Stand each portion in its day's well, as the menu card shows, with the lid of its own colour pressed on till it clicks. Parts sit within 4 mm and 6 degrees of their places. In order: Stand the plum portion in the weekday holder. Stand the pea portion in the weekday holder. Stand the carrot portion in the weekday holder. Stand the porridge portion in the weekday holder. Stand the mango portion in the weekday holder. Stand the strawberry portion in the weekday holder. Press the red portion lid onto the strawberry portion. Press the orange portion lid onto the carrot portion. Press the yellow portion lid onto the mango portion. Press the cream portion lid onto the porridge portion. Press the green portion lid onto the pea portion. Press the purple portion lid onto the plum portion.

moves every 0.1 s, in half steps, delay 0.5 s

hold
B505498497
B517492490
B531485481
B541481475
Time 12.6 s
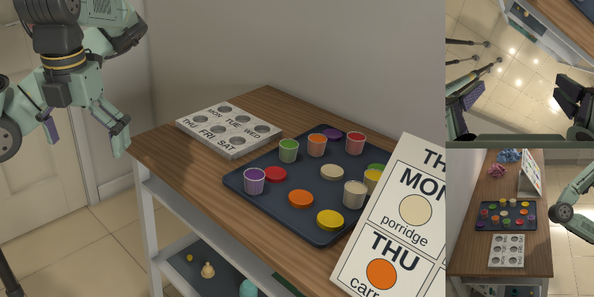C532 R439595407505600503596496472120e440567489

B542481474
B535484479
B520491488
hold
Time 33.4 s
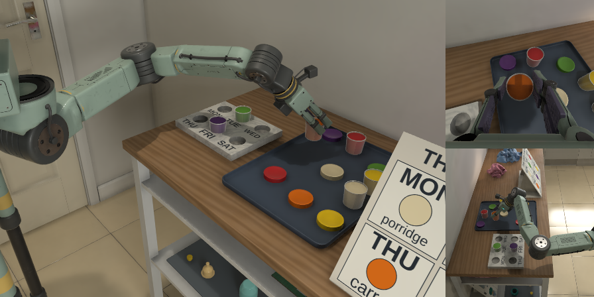C532 R554626496561573531545500411048e441600523

R397502552500480502500
R395502551500480502500
R397502550500480500500e408504513
R397502550500480502500e408500507
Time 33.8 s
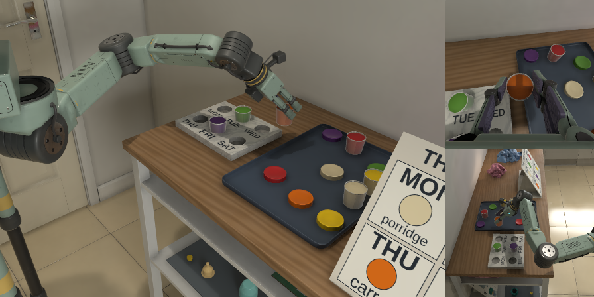C532 R534624506557573538556500417048e425599530

R395500551500478502500e403504504
R395500551500478502500e405508498
R399506550498480500500e404514492
R403510548500482500500
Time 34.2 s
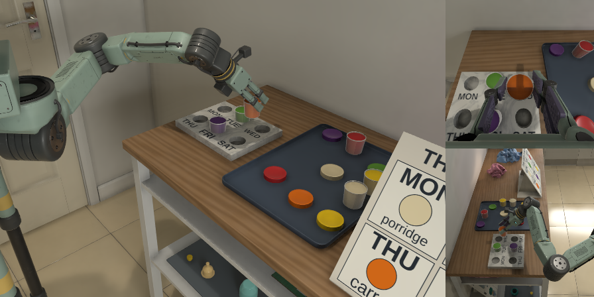C532 R513624517551573546567500426048e406600534

R427518537500486500500
R455522521500490502500
R481516510
R496506503
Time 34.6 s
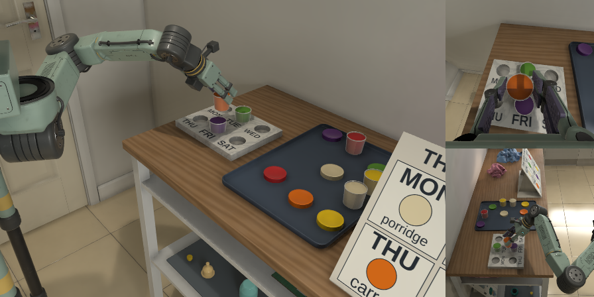C532 R492624527544573552577500436048e386602534

hold
hold
hold
R498518500
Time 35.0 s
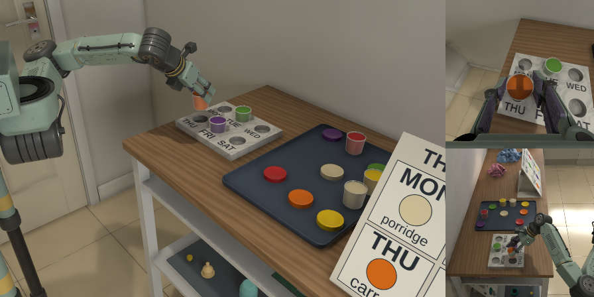C532 R481628533540573555581500442048e376605532

R498538500
R500550500
R500548498
R500542500
R500532500
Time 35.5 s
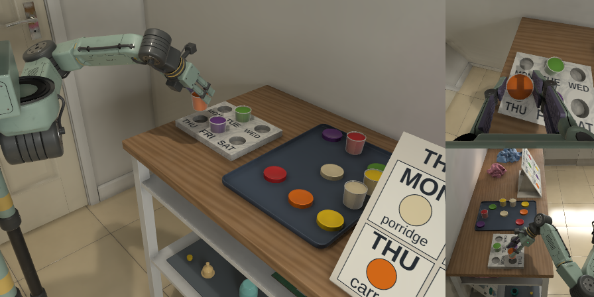C532 R481628533540573555581500442048e376606532

R500516500
R498504498
hold
hold
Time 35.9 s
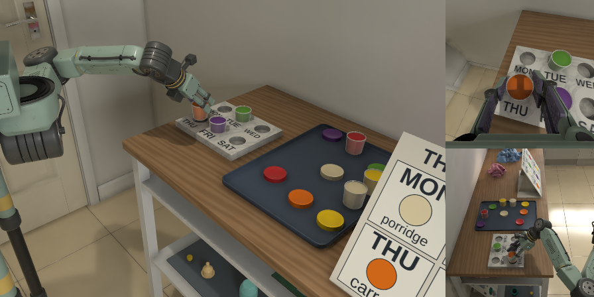C532 R481638533540573555581500442048e374611532

R500500500500500500512
hold
hold
hold
